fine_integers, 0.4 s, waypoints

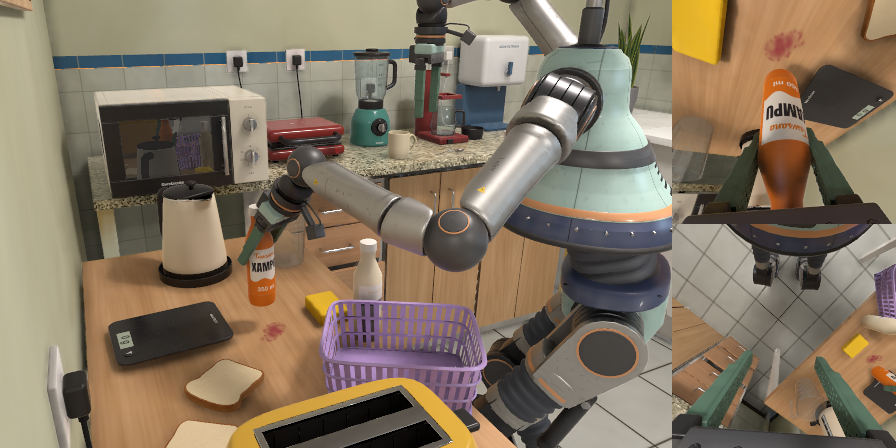R 348 0 382, 0 0 -100, 0 100 0, 80. L 530 402 151, 57 -6 -82, 11 99 0, 49. Camera -65 1162 561, 45 -82 -35, -88 -48 0
34810,37,38193,16,31407,30,8000,52995,40183,15090,1363,25320,-450,4856

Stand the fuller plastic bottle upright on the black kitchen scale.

34784,2,38219,21,31410,38,8000,63212,51045,16300,-3411,25181,1008,4457
